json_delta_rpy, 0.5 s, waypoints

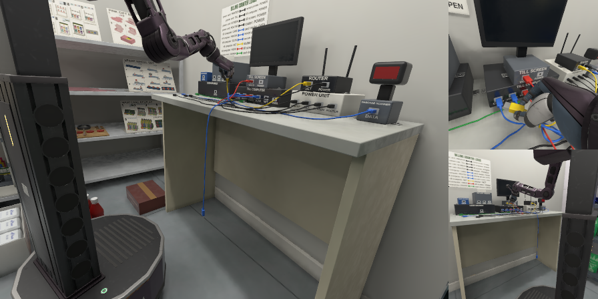R 552 -228 958, 52 22 -83, 42 -91 3, 3, tips 13 29 104, 13 51 105, 6 38 52, -9 35 47, -18 35 43. Base. Camera -300 -776 939, 80 51 -31, 55 -83 6

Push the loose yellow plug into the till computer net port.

{"arm": {"position": {"x": -36.2, "y": -138.5, "z": 4.2}, "rotation": {"roll": 1.4, "pitch": -0.1, "yaw": -33.4}, "grip": 0.00, "thumb": {"thumb_x": 1.9, "thumb_y": 14.5, "thumb_z": -5.5}, "index": {"index_x": 3.0, "index_y": -14.8, "index_z": -5.8}, "middle": {"middle_x": -0.1, "middle_y": -0.8, "middle_z": 0.6}, "ring": {"ring_x": -0.2, "ring_y": 0.2, "ring_z": -0.3}, "little": {"little_x": 0.7, "little_y": -0.8, "little_z": 0.6}}, "base": {"forward": 0.1, "left": 0.0, "turn_left": 0.0}}
